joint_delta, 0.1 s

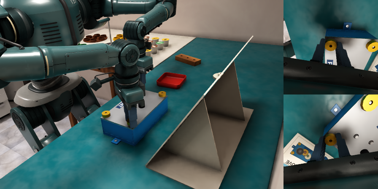R joints 91 30 -99 100 -90 81 -166, 447 -97 84, -1 0 -100, -83 56 1, 26. L joints 86 36 -95 122 -97 85 166, 350 95 85, 0 0 -100, 98 -18 0, 26. Torso joints 414. Base. Camera 806 -548 487, -50 72 -49, 84 54 -7

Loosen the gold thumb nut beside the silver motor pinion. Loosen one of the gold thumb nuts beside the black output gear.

R500500500500501500497495 L501501502499502501501495 B500500500
